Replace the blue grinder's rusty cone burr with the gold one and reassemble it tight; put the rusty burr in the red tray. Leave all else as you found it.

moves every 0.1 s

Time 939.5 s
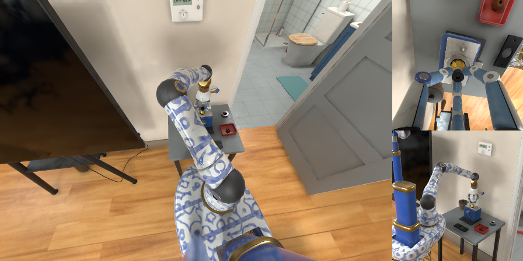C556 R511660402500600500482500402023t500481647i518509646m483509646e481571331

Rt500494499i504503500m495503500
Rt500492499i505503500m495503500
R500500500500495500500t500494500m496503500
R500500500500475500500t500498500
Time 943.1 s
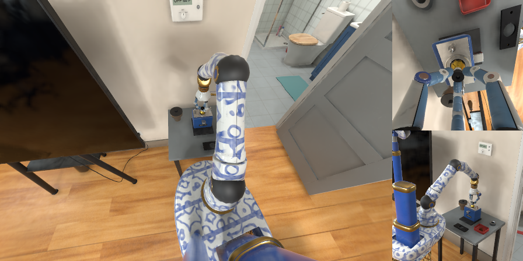C556 R511660403500600500441500419023t500482646i518510647m482510646e525555334

R500500500500505500500t500502499i495497498m505497498
R500500499500525500500t500506497i489494495m511494495
R500500499500546500500t500509495i485492493m514492493
R500500499500556500500i488494494
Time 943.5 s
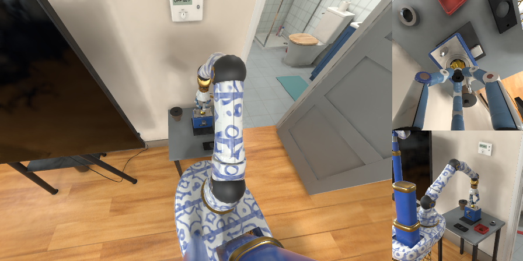C556 R511660402500600500417500444019t500483646i516508646m484509646e523555333

R500500500500557500500m511493494
R499500500500557500500
R499499500500557499500
R500499500500557499500
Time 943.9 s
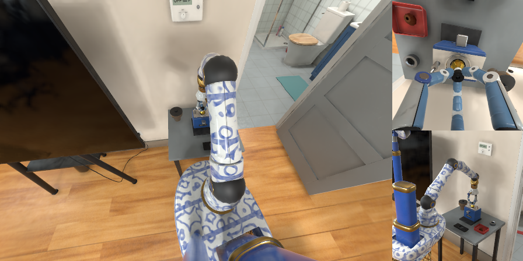C556 R511660402500600499406500533019t500483646i516508646m484508645e517555333

R500500500500557500500
R500500500500556500500e482502498
R499499500500557500500
R499499500500557499500
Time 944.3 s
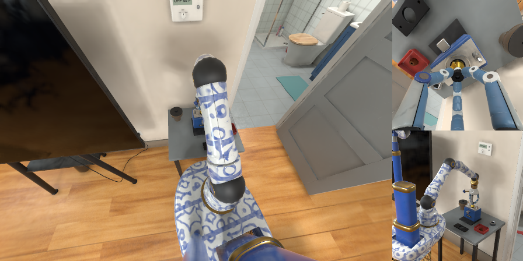C556 R511660402500600499461500592019t500483646i516508646m484508645e510556332

R500500500500557499500
R500500500500557499500
R500500500501557500500
R500500500501557500500
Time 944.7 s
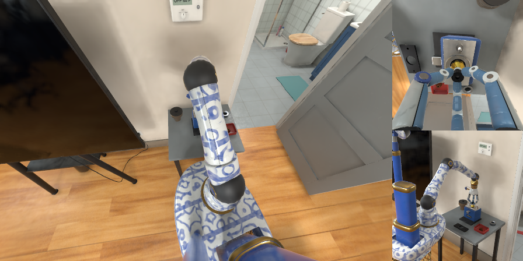C556 R511660402500600500542500591019t500483646i516508645m484508645e503557332

R500500500500557500500
R500500500500557499500
R500499500500557499500
R500500500500557499500
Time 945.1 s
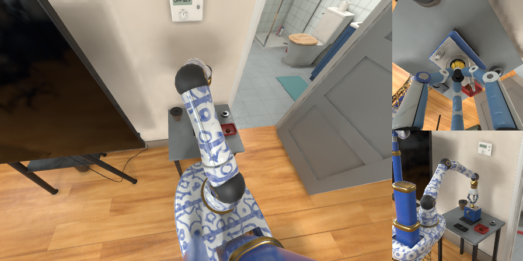C556 R511660402500600500596500530019t500483646i516508645m484508645e497560331

R500500500500557500500e482510499
R500500500500557500500
R500499500500557499500i489494495m510493495
R500500500500557499500
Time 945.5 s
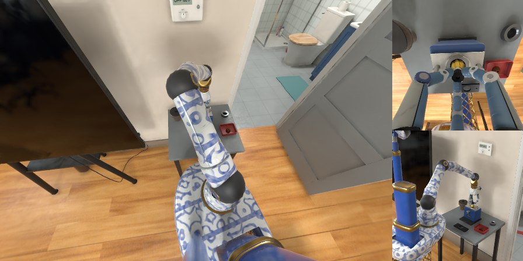C556 R511660402500600499586500449019t500483646i516508646m484508645e490564331

R500500500500557499500
R501500500500556500500
R501500500500556500500t500506497i492496496m507495496
R500500500500557499500t500502499i498499499m502499499
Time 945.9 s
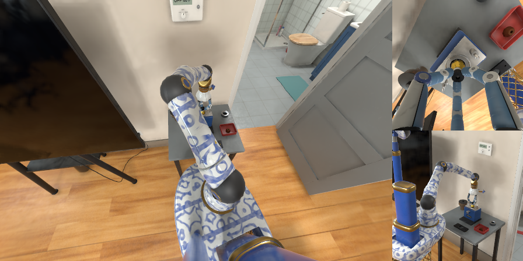C556 R511660402500600500531500405019t500483646i516508646m484508645e485568331

R500500500500552499500t500499500i501500500m500501500e486513500
R500500500500532500500t500499500i501501500m499501500
R501500500500512500500t500498500i501501500m498501500
Rt500498500i502502500m497501500
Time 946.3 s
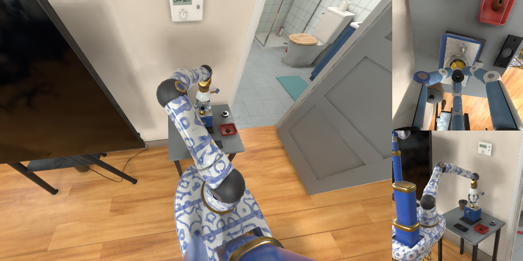C556 R511660402500600500481500402023t500480646i518509646m482509646e481571331

Rt500494500i504503500m495503500
Ri504504500
R500500500500491500500t500495501m496503501
R500500500500470500500
